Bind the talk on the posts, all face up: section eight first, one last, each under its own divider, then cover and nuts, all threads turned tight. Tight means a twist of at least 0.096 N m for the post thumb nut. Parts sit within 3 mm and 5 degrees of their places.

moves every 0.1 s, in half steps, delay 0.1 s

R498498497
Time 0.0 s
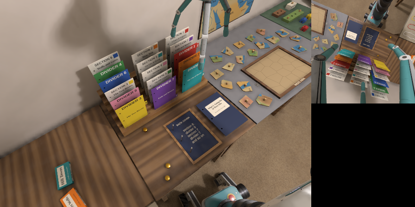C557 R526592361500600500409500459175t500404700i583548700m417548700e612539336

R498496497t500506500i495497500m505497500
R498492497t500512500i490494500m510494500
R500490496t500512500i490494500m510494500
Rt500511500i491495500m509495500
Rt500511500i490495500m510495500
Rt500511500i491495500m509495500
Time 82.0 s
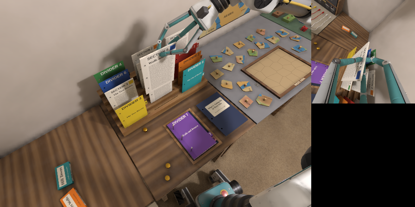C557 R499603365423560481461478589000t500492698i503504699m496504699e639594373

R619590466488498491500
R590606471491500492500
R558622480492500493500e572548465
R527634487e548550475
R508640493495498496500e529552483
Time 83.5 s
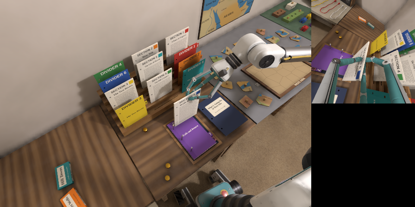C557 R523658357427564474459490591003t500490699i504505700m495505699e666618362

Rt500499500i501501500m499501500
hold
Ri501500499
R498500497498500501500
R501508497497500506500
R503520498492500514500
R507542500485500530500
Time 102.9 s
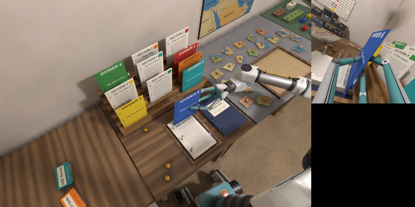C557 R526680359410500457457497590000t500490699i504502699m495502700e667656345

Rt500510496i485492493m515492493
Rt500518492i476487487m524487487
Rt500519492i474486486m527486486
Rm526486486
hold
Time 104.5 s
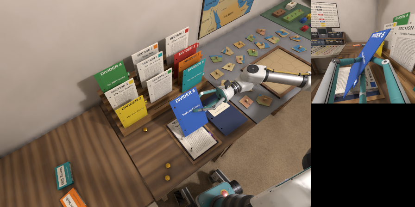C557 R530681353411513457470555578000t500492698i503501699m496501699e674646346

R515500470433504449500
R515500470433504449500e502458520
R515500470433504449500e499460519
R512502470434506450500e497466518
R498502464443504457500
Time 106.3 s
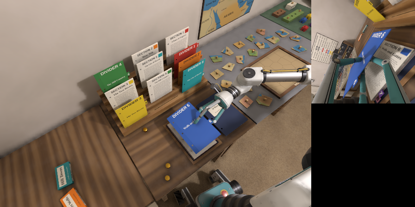C557 R531686339420526446523596513000t500492698i503501699m496501699e671636354

R502522499505500501500
R501520497
R500516496503500501500
R497514495
R495514496
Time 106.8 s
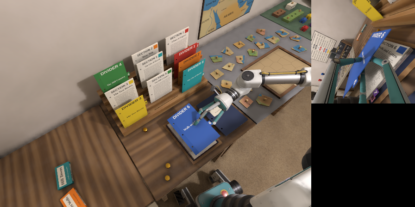C557 R531691339420527446522596517000t500492698i503501699m496501699e671638353

R495516496
R498516497
R501512497
hold
hold
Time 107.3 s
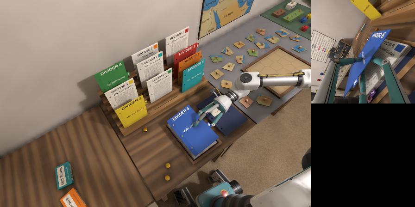C557 R531695339420527447522596517000t500492698i503501699m496501699e670640353

hold
R498508497504500495500
R498518497509500488500
R495526496512500484500
R495526496511500482500t500513495i481489490m520489490
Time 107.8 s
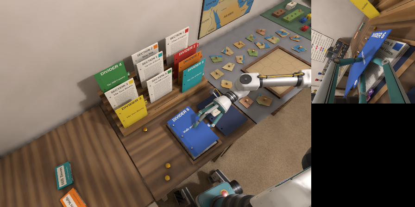C557 R531697339421532447525595520000t500492698i503501699m496501699e670639353

R495516496509500488500t500504498i493496497m507496497
R498508497t500499500i501500500m499500500
Rt500499500i501501500m499501500
Rt500499500i501501500m499501500
Rt500498500i502501500m499501500
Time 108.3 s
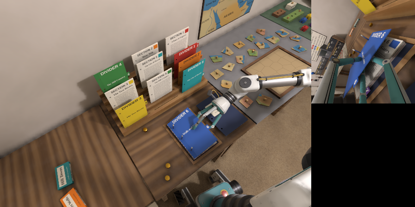C557 R531701339423539449531592524003t500490698i505503699m494503700e668637355

Rt500497500i503501500m497501500
hold
Rt500501500
Rt500503500
Rt500503500
hold
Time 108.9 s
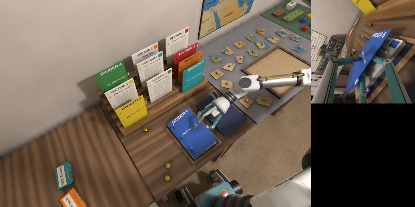C557 R531701339423539449531592524008t500488698i508504699m491504700e668637355

hold
R510498506501502495500
R523498512506502490500t500496501i506503500m495503500
R538498522509502483500t500495501m495504500e522460499
R545500525511502480500i504503500
R548500527510502478500t500498501
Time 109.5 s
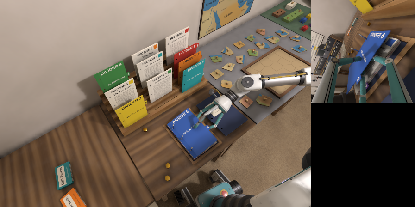C557 R533701340424542450534590525013t500488699i511506700m488506700e670634355

R551498528510502478500
R553488532509502483500t500499500
R551468533506500490500
R534436527504498495500
R510404522507496500500
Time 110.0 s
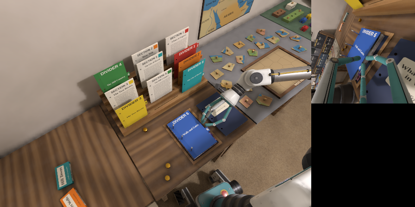C557 R545701348431557455547583531019t500484699i514508700m486508700e676626353

R479382524521486509500
R456378528537474516500e483464522
R438380533552464523500
R430382538559460526500
R427384538563458528500
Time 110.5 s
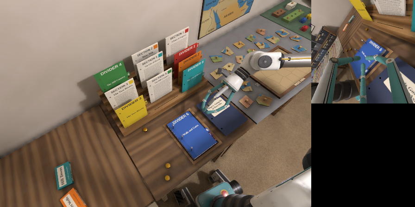C557 R542679355432560457537578550020t500484699i514508700m486508700e676619355

R428384539564458527500
R428384539564458527500
R426386543564460527500e445468537
R419392552563460528500
R410400564559462526500
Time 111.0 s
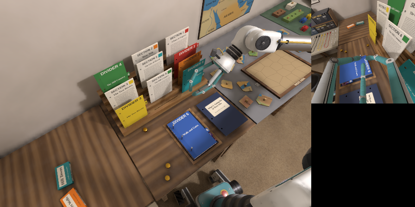C557 R527656364432564465502550587020t500484699i514508700m486508700e664614363

R400418579552466523500
R391434591546470520500
R388450597541474518500
R385456601538476517500e373494532
R387460600535478517500e373488525
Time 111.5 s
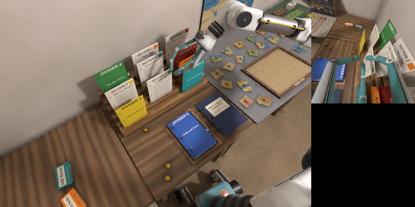C557 R506640381429565472474513596020t500484699i514508700m486508700e643610373

R394462596534480515500
R413470578528484512500
R437478555521490509500
R464484530513494506500
hold
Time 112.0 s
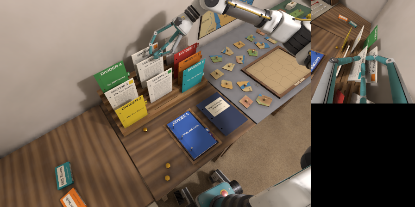C557 R487633399427563474460491591019t500484699i514508700m486508700e618608376

hold
hold
hold
hold
R498512497
R498526497
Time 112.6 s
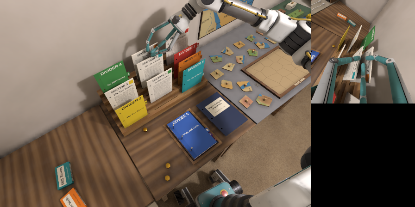C557 R484632402426563476459487590019t500484699i514508700m486508700e616607376

R497540495
R497542495
R499538494
R499530494t500502500i498498500m503498500
R500518496t500504500i496497500m505497500
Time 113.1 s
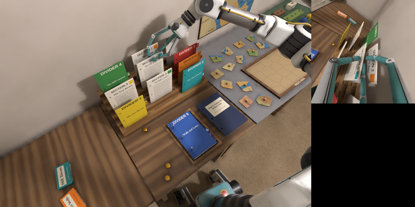C557 R483639402426563476459487590019t500484699i514508700m486508700e617611376

Rt500504500i496497500
Rt500504500i495498500m505497500
Rt500504500i495498500m505497500
Rt500499500i495497500m505497500
Rt500499500i495497500m505496499
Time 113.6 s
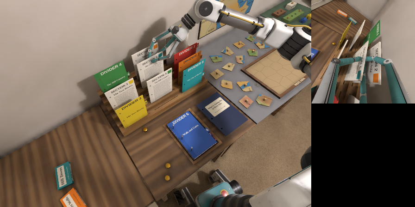C557 R484642402426563476459487590007t500489699i508505700m493505700e617613376

Rt500505498i495496497m506496497
Rt500517494i483490491m518489491
Rt500526489i472483483m530483483
R498494497t500528488i468481481m533481480
R498476497e500482500
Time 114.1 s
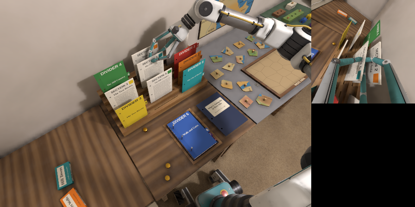C557 R484642402426563476459487590000t500491698i504503699m496503699e617613376

R498450497e496470500
R499410498t500525489
R500378496
R500356496
R500346496e470424496
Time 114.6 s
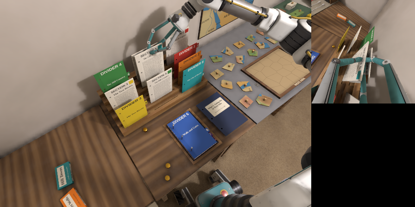C557 R483627402426563476459486590000t500492698i503504699m496503699e616606376

R500344496e470416492
R505350488
R529378462
R558414432
R585458407
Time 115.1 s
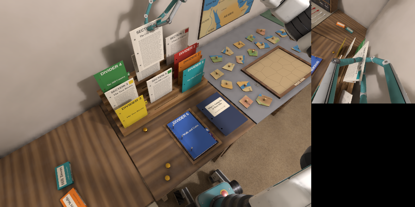C557 R486598399426563476459487590000t500492698i503504699m496503699e611590375

R599490392e630514494
R604512384e640520486
R601526384
R589552395
R572580412496500498500
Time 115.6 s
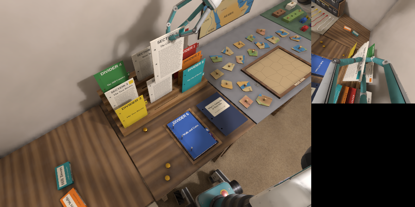C557 R506598378426563477460486591000t500492698i503504699m496503699e637591373

R551608433
R537622448
R529628458e563558477
R526630462498498497500e556552477
R526632462e555550475
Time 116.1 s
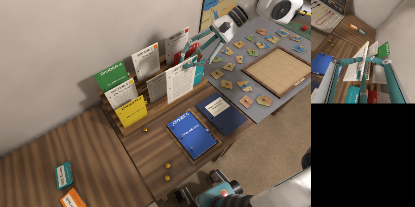C557 R517621365426563476460488591000t500492698i503504699m496503699e655602368

R526632462496498498500e548552475
R526626464
R523614468
R516590477499500498500
R507564484
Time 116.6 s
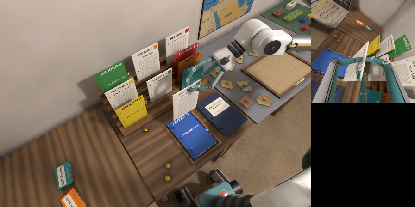C557 R522647359427563474459490591000t500492698i503504699m496503699e664613364

R502544492
R500534496i470481482
R501522497t500518493i478486488m523485487
Rt500506498i494495496m507495495
Rt500498501i506502500m495502500
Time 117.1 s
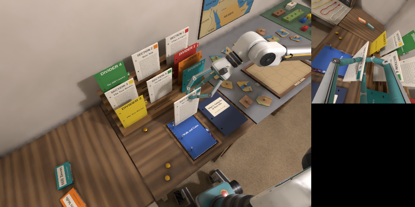C557 R523656357427563474459490591000t500491698i504504699m496504699e666617362

R498498497t500497502i507502501m494502501
Rt500497502
R498500497t500498501i504501501m496501501
R501508497497500506500i501500500m499501500
R503520498493500516500t500501499
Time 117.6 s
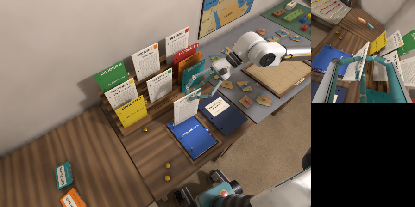C557 R523657357427563474459490591013t500487700i511506700m489506700e666617362

R508544502485500530500
R511564503478500543500
R515580505475502552500
R515586505472502555500
R515588505473504557500
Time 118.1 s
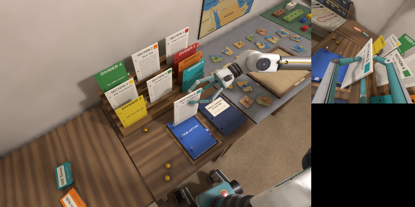C557 R524665358416543467461492592012t500488699i511506699m490506700e673627356

R512582505474504554500
R509564504479502547500
R505544501485502534500t500502500i498499500m503498500
R502524499491502521500t500504500i496498500m505497500
Rt500505500i496498500m505497500
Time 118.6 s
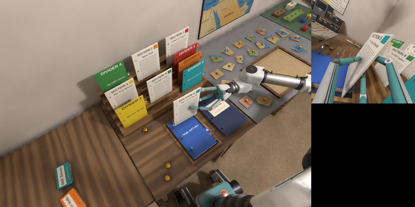C557 R526679359406503465465495594010t500489699i510506700m491505700e672650345

R500502496499500503500t500499500i495497500m505497500
Ri495496499m500499499
Ri495496499
Rt500508498i493495497m508495497
Rt500518493i481488490m521487490
Rt500527488i470482482m532481482
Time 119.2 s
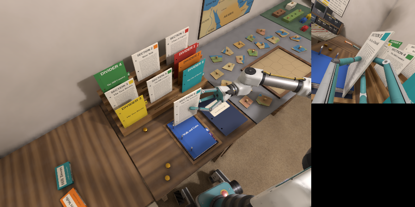C557 R526679359406501465465496594004t500488700i505504700m494503699e672654343

Rt500528488i468480480m534480480
Rt500526489i469481481
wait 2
R501490497495500496500
R503484494488500491500e510492497
R507486484473500481500e517492490
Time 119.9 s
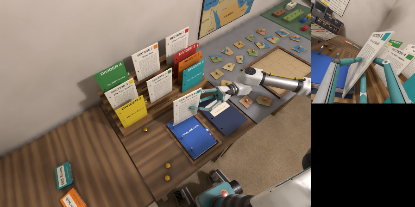C557 R526679359406501465465496594000t500491698i504504699m496503699e672653343

R512494477455500471500e520486491
R513504471442502460500
R514508473435502457500
R515510470432502454500
R515510470432502454500
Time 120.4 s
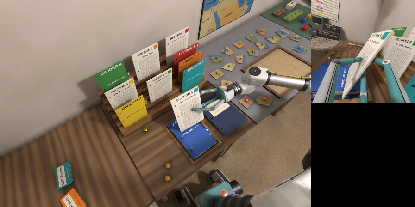C557 R528679355407510464469532589000t500491698i504504699m496503699e676648343

R515508470432502454500
R515506470432502454500
R515504470432500454500
R516504472433500453500
R515504470433500453500e493472520
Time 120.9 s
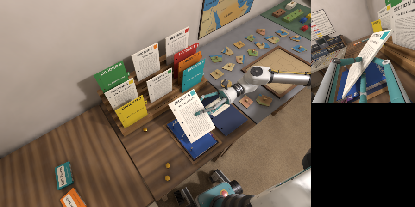C557 R532682349412521457489578562000t500491698i504504699m496503699e677640347

R512504470434502455500e489476520
R496506465442502460500e483484522
R480510461454502469500
R471516466472500479500
R474522476
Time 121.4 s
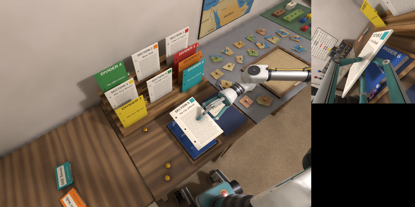C557 R534684342419526448516596523000t500491698i504504699m497503699e674636351

R485518486
hold
hold
hold
hold
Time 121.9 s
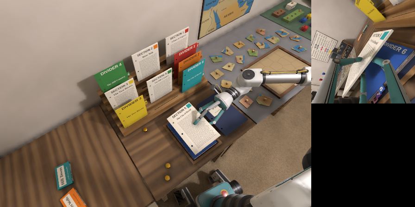C557 R531688339420526446520596517000t500491698i504504699m497503699e671638353

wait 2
R499502498
R500508500501500502500
R502512499502498503500
R502514499
R501512497
R499510498
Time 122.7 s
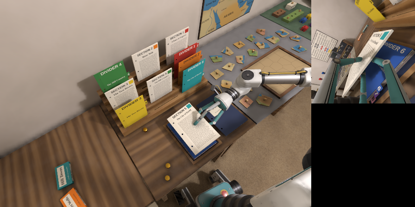C557 R531690339420526445519597518000t500491698i504504699m497503699e671639353

R496508498
R496508498
R498510497
R498512497
R500514496
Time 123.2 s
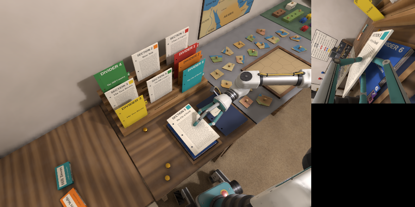C557 R531692339420525445519597518000t500491698i504504699m497503699e670640353

R499514498
R499510498
hold
hold
hold
